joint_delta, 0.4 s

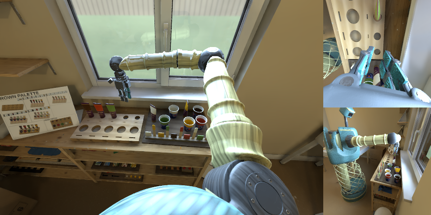R joints 104 47 73 96 99 83 13, 795 -254 234, 1 0 -100, 56 -83 1, 28. Torso joints 666. Base. Head -37 42. Camera 117 -51 741, 60 -44 -67, -60 -80 0

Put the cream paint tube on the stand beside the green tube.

R521601488582488513629500 T501 B500500500
